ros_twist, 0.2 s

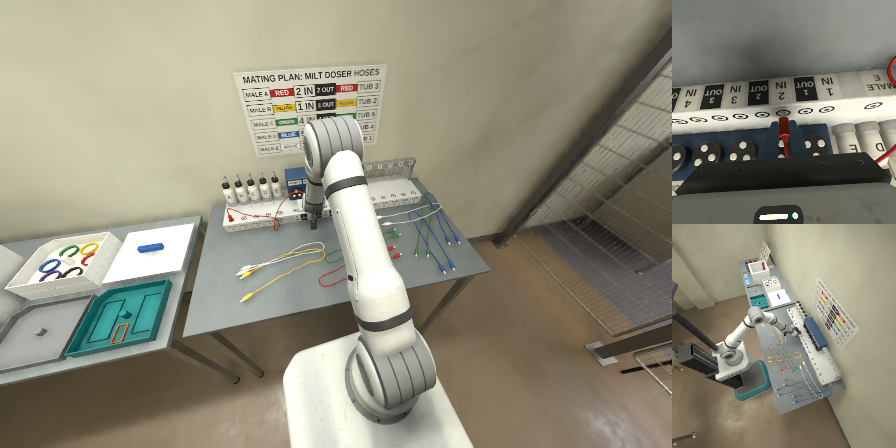R 739 19 80, 72 -5 -69, 7 100 0, 13. Base. Head -17 47. Camera -1 127 747, 65 -20 -73, -29 -96 0

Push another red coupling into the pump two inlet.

twist: {linear: {x: -0.003, y: 0.001, z: -0.020}, angular: {x: 0.02, y: 0.03, z: 0.00}}
gripper: {position: 0.000}
cmd_vel: {linear: {x: 0.000, y: 0.000}, angular: {z: 0.00}}
head: {pan: 0.00, tilt: 0.00}
